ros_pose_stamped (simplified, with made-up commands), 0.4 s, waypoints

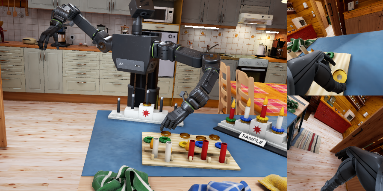R 494 -282 337, 0 0 -100, 100 0 0, 81, tips 13 -10 103, 18 89 104, 3 90 105, -11 90 102, -24 88 86. L 496 399 45, -16 -38 -91, -92 39 0, 38, tips 13 -5 104, 12 -73 105, 5 -37 62, -8 -34 55, -18 -33 50. Base. Camera 1519 724 480, -88 -39 -26, -42 91 7
right_pose: {position: {x: 0.4935, y: -0.2817, z: 0.3366}, orientation: {x: -0.707, y: -0.707, z: 0.001, w: 0.000}}
right_gripper: {position: 0.0806}
right_thumb: {thumb_x: 0.0125, thumb_y: -0.0103, thumb_z: 0.1033}
right_index: {index_x: 0.0178, index_y: 0.0890, index_z: 0.1043}
right_middle: {middle_x: 0.0033, middle_y: 0.0896, middle_z: 0.1053}
right_ring: {ring_x: -0.0106, ring_y: 0.0899, ring_z: 0.1022}
right_little: {little_x: -0.0237, little_y: 0.0878, little_z: 0.0858}
left_pose: {position: {x: 0.4961, y: 0.3995, z: 0.0453}, orientation: {x: 0.538, y: -0.817, z: 0.116, w: 0.173}}
left_gripper: {position: 0.0375}
left_thumb: {thumb_x: 0.0129, thumb_y: -0.0048, thumb_z: 0.1042}
left_index: {index_x: 0.0124, index_y: -0.0733, index_z: 0.1052}
left_middle: {middle_x: 0.0051, middle_y: -0.0366, middle_z: 0.0625}
left_ring: {ring_x: -0.0083, ring_y: -0.0338, ring_z: 0.0555}
left_little: {little_x: -0.0178, little_y: -0.0327, little_z: 0.0497}
base: {forward: 0.0000, left: 0.0000, turn_left: 0.000}

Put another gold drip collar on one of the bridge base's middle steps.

right_pose: {position: {x: 0.4937, y: -0.2819, z: 0.3364}, orientation: {x: -0.707, y: -0.707, z: 0.000, w: 0.000}}
left_pose: {position: {x: 0.4962, y: 0.3993, z: 0.0183}, orientation: {x: 0.539, y: -0.817, z: 0.115, w: 0.172}}
left_gripper: {position: 0.0378}
left_thumb: {thumb_x: 0.0128, thumb_y: -0.0049, thumb_z: 0.1043}
left_index: {index_x: 0.0124, index_y: -0.0735, index_z: 0.1051}
left_middle: {middle_x: 0.0051, middle_y: -0.0366, middle_z: 0.0626}
left_ring: {ring_x: -0.0083, ring_y: -0.0339, ring_z: 0.0555}
left_little: {little_x: -0.0176, little_y: -0.0326, little_z: 0.0497}
